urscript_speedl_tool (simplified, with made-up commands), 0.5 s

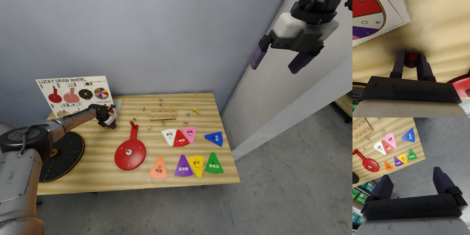R 276 190 307, 0 100 0, 98 0 -18, 94. L -455 718 413, 0 100 0, 90 0 -43, 31. Base. Head 11 56. Camera 736, 0 83 56, 100 0 0

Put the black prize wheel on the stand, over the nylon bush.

right: speedl(in_tool([0.000, 0.000, 0.000, 0.00, 0.00, 0.00]), a=5)
right: rq_move(0)
left: speedl(in_tool([0.000, 0.000, 0.000, 0.00, 0.00, 0.00]), a=5)
left: rq_move(113)
set_base([0.000, 0.000, 0.000])
set_head([0.00, 0.00])
